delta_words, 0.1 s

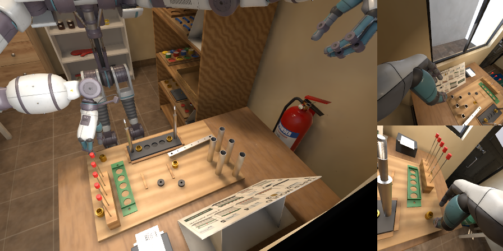R -370 700 554, -2 100 0, -16 0 -99, 25, tips 21 27 153, 22 90 155, 9 54 92. L 370 210 536, -53 85 4, -21 -18 96, 42, tips 22 -27 153, 30 -89 155, 6 -89 154. Base. Camera 807, 3 71 71, 100 -4 0

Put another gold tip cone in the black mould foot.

R left 2 down 29 away 1 cw 3 tipright 1 open 1t500500499i500500500m500500500 L down 1 open 1t500500500i500501500m500499501 B500500500
